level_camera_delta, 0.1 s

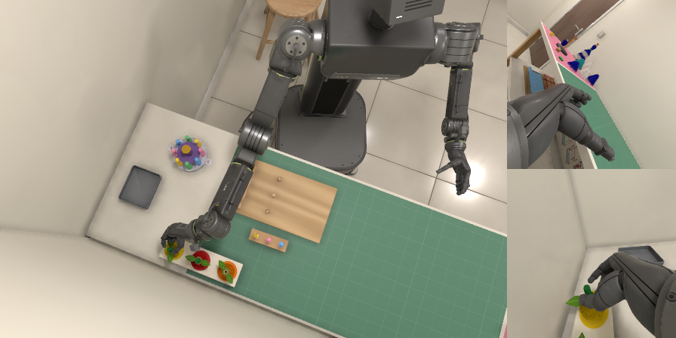R -286 1284 25, -40 66 -64, -83 3 56, 14, tips 13 21 104, 12 57 106, 6 37 59, -9 35 53, -18 33 49. L 628 1307 241, -66 -10 -74, -74 -8 67, 81, tips 13 10 103, 18 -89 104, 3 -89 105, -11 -90 102, -24 -88 86. Base. Camera 1384, -2 98 21, 100 2 0

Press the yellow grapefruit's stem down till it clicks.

R507484495500500500499t500500500i500499500m500500502r501500501l500500500 L500500500 B500500500
